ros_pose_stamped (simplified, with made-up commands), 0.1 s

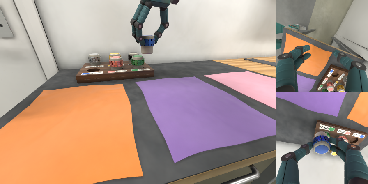R 560 -151 926, 30 10 -95, -29 96 0, 40, tips 0 -31 145, 12 25 146, -12 27 147. L 431 208 931, 0 0 -100, 94 33 0, 61, tips 0 40 145, 12 -39 147, -12 -38 147. Base. Head -14 29. Camera 185 -23 945, 85 -22 -48, -25 -97 0
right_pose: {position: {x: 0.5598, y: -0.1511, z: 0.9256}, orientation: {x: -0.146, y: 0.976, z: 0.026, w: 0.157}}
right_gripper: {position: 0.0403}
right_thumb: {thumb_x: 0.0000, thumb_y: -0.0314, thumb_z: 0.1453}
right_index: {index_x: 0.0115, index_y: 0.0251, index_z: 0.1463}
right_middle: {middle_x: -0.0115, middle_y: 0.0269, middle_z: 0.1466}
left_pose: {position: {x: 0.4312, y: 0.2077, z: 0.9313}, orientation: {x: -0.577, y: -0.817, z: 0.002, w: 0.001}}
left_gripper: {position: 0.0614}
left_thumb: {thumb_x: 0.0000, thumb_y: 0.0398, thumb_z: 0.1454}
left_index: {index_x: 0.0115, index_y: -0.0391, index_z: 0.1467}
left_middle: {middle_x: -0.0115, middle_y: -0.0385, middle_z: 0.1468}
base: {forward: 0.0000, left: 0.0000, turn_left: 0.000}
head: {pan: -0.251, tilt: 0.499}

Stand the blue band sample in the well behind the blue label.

right_pose: {position: {x: 0.5672, y: -0.1080, z: 0.9260}, orientation: {x: -0.158, y: 0.975, z: 0.028, w: 0.156}}
right_gripper: {position: 0.0253}
right_thumb: {thumb_x: 0.0000, thumb_y: -0.0187, thumb_z: 0.1417}
right_index: {index_x: 0.0115, index_y: 0.0154, index_z: 0.1436}
right_middle: {middle_x: -0.0115, middle_y: 0.0162, middle_z: 0.1445}
left_pose: {position: {x: 0.4310, y: 0.2076, z: 0.9311}, orientation: {x: -0.577, y: -0.817, z: 0.003, w: 0.000}}
left_gripper: {position: 0.0622}
left_thumb: {thumb_x: 0.0000, thumb_y: 0.0406, thumb_z: 0.1455}
left_index: {index_x: 0.0115, index_y: -0.0394, index_z: 0.1467}
left_middle: {middle_x: -0.0115, middle_y: -0.0393, middle_z: 0.1468}
base: {forward: 0.0000, left: -0.0001, turn_left: 0.000}
head: {pan: -0.253, tilt: 0.498}
